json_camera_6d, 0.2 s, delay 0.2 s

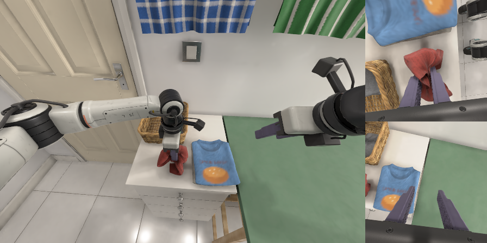R 254 38 390, 0 26 97, 100 0 0, 51. L -31 135 541, 0 71 71, -7 70 -71, 18. Base. Head 0 45. Camera 1344, 0 -71 -71
{"right": {"position": [0.254, 0.038, 0.390], "rotation": [-0.001, -0.965, 0.262, 1.000, 0.000, 0.003], "gripper": 0.051}, "left": {"position": [-0.031, 0.135, 0.541], "rotation": [0.997, 0.053, -0.053, -0.075, 0.704, -0.707], "gripper": 0.018}, "base": [0.000, 0.000, 0.000], "head": [-0.001, 0.783]}

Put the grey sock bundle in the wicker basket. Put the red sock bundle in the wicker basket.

{"right": {"position": [0.254, 0.038, 0.390], "rotation": [-0.001, -0.965, 0.262, 1.000, 0.000, 0.003], "gripper": 0.051}, "left": {"position": [-0.057, 0.148, 0.557], "rotation": [0.997, 0.053, -0.053, -0.075, 0.704, -0.706], "gripper": 0.017}, "base": [0.000, 0.000, 0.000], "head": [-0.003, 0.781]}
